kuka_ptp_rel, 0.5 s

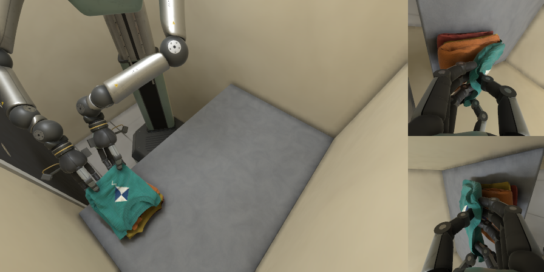R joints 35 36 -56 82 -25 -23 -133, 679 -122 134, 62 41 -67, -48 -48 -74, 5, tips 0 -10 144, 23 12 145, 0 13 148, -23 2 145. L joints 50 2 -85 72 -30 -82 -26, 609 -50 134, 68 23 -69, 44 62 65, 5, tips 0 7 144, 23 -8 144, 0 -15 147, -23 -3 146. Torso joints 908. Base. Camera 975 227 785, -57 7 -82, 15 99 -2

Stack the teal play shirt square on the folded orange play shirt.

R: PTP_REL {A1 -1.38, A2 0.53, A3 -0.88, A4 -0.48, A5 1.99, A6 0.81, A7 -1.35}
R: GRIP(0.0)
L: PTP_REL {A1 -0.27, A2 -1.62, A3 -3.12, A4 -2.55, A5 1.99, A6 1.18, A7 1.09}
L: GRIP(0.1)
